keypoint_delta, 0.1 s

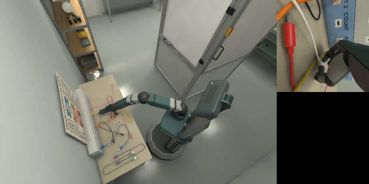R -375 1276 576, -33 80 50, -87 -5 -49, 5, tips 18 32 105, 18 61 106, 6 44 72. Base. Camera 1283, 1 84 54, 100 -1 0

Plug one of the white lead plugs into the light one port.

R500506500505501503494500497t500496502i499504502m500500501 B500500500
